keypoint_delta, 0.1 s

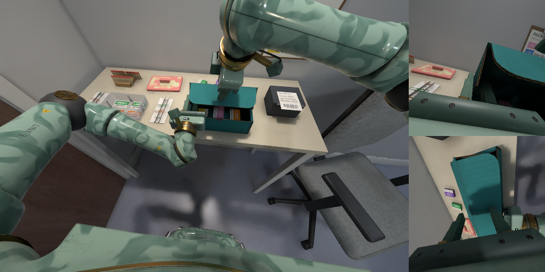R 53 250 346, -7 89 45, -9 44 -89, 56. L -44 333 388, 10 -10 99, 99 -3 -10, 16. Base. Camera 435, 0 83 56, 100 0 0

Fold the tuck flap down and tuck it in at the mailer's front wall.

R500501500500499500500499500 L497500491504499500504500501 B500500500
